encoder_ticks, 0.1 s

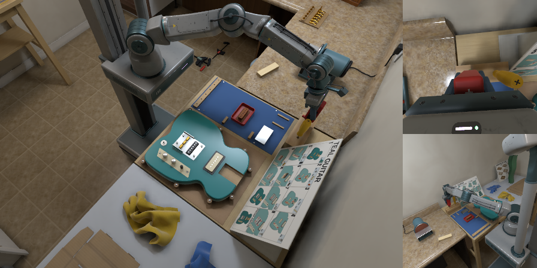R joints -34 70 -56 47 54 61 -3, 807 186 160, 34 0 -94, -2 -100 -1, 42. Torso joints 607. Base. Camera 747 -556 988, -28 41 -87, 82 58 1
1660,2847,1416,2586,2657,2739,2009,42,607,0,0,2048

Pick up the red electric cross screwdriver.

1658,2846,1413,2591,2653,2738,2008,32,607,0,0,2048
